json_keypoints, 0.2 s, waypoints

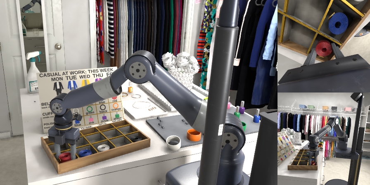R 397 490 951, 0 -1 -100, -59 -81 1, 54. Base. Camera -624 626 1592, 86 -37 -34, -39 -92 3
{"arm": {"points": [397.4, 490.7, 1071.5, 419.1, 519.6, 951.3, 375.8, 460.0, 951.7]}, "base": [0.0, 0.0, 0.000]}

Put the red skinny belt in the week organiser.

{"arm": {"points": [397.2, 491.0, 1062.6, 416.5, 516.1, 942.4, 378.1, 464.2, 942.7]}, "base": [0.2, -0.6, 0.000]}
